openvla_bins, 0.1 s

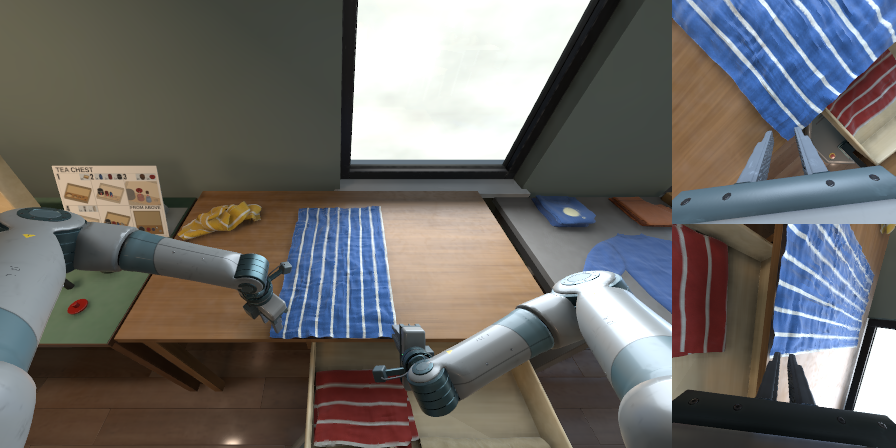R 173 308 713, 0 6 100, 0 -100 6, 14. L -186 290 736, 0 70 71, 81 42 -42, 39. Base. Head 0 45. Camera 1579, 0 -70 -71

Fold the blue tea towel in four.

128 121 125 120 128 128 28 128 119 126 128 119 119 77 128 128 128 128 128
